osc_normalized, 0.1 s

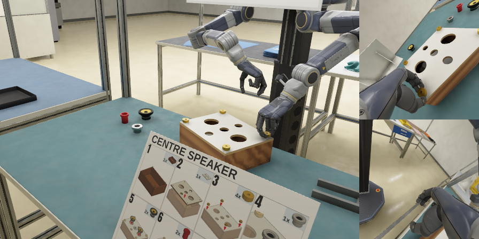R 346 162 1002, 0 0 -100, -67 74 0, 50, tips 14 14 124, 23 79 125, 6 80 125, -10 40 66, -22 39 59. L 489 393 937, 0 1 -100, -97 24 0, 17, tips 16 -28 124, 24 -62 126, 5 -59 125, -10 -42 57, -21 -41 52. Base. Camera 1300 1060 1433, -50 -76 -41, -84 55 1

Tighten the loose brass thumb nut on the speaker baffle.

[0.000, 0.000, 0.000, 0.000, 0.000, 0.000, -0.06, 0.000, 0.000, 0.000, 0.000, 0.000, 0.000, 0.000, 0.000, 0.000, 0.000, 0.000, 0.000, 0.000, 0.000, 0.000, 0.002, 0.002, 0.001, -0.001, -0.001, -0.118, 0.94, 0.000, 0.000, 0.000, 0.000, 0.000, 0.000, 0.000, 0.000, 0.000, 0.000, 0.000, 0.000, 0.000, 0.000, 0.000, 0.000, 0.000, 0.000]
